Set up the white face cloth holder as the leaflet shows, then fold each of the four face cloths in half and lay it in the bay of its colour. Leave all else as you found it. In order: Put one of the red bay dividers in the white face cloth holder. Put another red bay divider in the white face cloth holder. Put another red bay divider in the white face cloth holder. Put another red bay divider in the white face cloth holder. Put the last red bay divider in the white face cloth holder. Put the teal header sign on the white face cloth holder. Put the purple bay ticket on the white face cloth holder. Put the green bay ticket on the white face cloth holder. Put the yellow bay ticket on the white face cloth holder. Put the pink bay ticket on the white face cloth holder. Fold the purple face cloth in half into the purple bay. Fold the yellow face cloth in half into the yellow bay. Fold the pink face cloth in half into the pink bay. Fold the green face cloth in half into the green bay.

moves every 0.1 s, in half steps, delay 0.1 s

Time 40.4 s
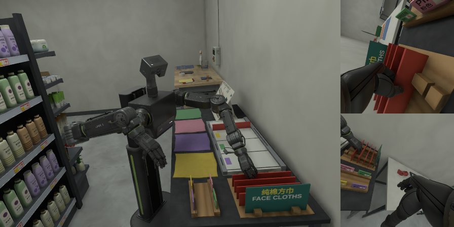C522 R473616425500600500586500448081t513490603i518589604m503590605r489590602l476588586e386597460 L583682470546588491519499598000t513466605i517453606m504454605r489457603l477459592e563616565

L499488502t504467482
L499478502m501507496
L499470502
L498466504
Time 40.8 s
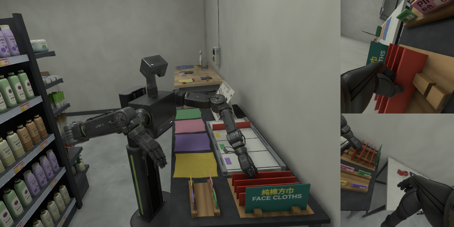C522 R473616425500600500586500448081t513490603i518589604m503590605r489590602l476588586e386597460 L583680470546589491520499598000t513467605i517454606m502455605r489457603l477459592e563615566

L498464504
L499464502
L499464502
L499466502
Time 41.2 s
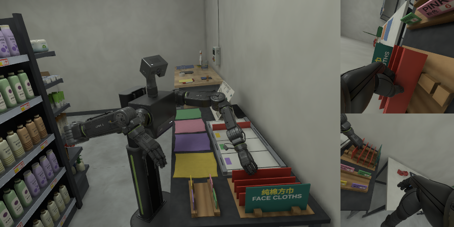C522 R473616425500600500586500448081t513490603i518589604m503590605r489590602l476588586e386596460 L583675470546589491520500598000t513467605i517453606m502455605r489458603l477459592e564612567

L498474504
L498484504t502467482
hold
hold
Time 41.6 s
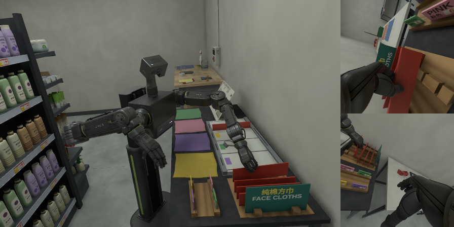C522 R473616425500600500586500448081t513490603i518589604m503590605r489590602l476588586e386596460 L583671470546588491519500598000t514466605i517452606m503456604r489460602l477459592e564610567

hold
L499486511504504497500
L497472521507510495500
L498458540513518493500t500467482i499522490m501505498r501504498
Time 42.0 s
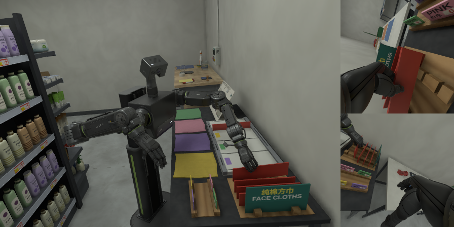C522 R473616425500600500586500448081t513490603i518589604m503590605r489590602l476588586e386597460 L583670470546588492521499598000t514466605i517452606m503456604r489460602l477459592e564610567

L499452556517524494500e515456540
L498458570515520494500
L500468582
L501476594
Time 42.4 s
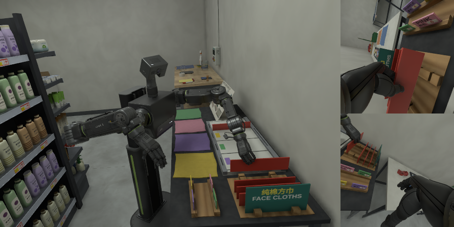C522 R473616425500600500586500448081t513490603i518589604m503590605r489590602l476588586e386596460 L583664479548587493531490595000t514466605i518452607m503455605r489459603l477459592e567604573

L500482603
L501484610t499467482i498521490m501506497r501506497
L503486616e513480605
L503488623502500501500e507482611
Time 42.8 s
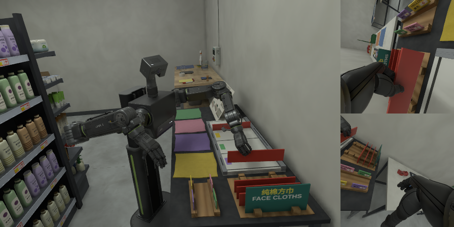C522 R473616425500600500586500448081t513490603i518589604m503590605r489590602l476588586e386597460 L584661494549587493532489594000t514466605i517452606m503455605r489459603l477459592e570600588

L503490627e501486619
L503492632t499468482i499522490r502506497e494492627
L502492633
L501494635
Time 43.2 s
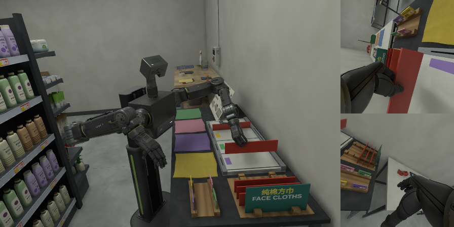C522 R473616425500600500586500448081t513490603i518589604m503590605r489590602l476588586e386597460 L584659514549587493532489594000t514466605i518452607m504455605r489459603l477459592e571597607

L501494635
L501496635
L502496633
L502498629
